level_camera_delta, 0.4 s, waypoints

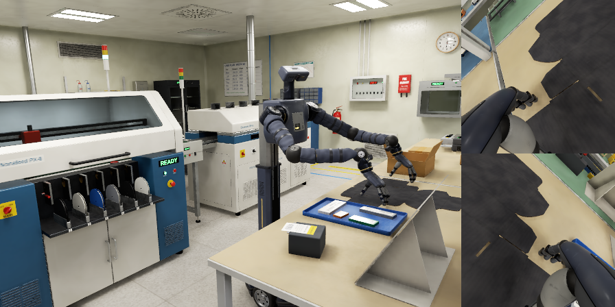R 678 546 1574, -13 98 12, 73 18 -66, 96, tips 15 -12 123, 21 106 124, 4 106 125, -13 107 122, -28 104 102. L 984 545 1914, -12 99 12, -73 -17 66, 96, tips 15 12 123, 21 -106 124, 4 -106 125, -13 -107 122, -28 -104 102. Base. Camera 1428, -1 19 98, 100 3 0

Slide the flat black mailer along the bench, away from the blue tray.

R500511500500500500500t500500500 L500512500t500500500m500500500 B500500500
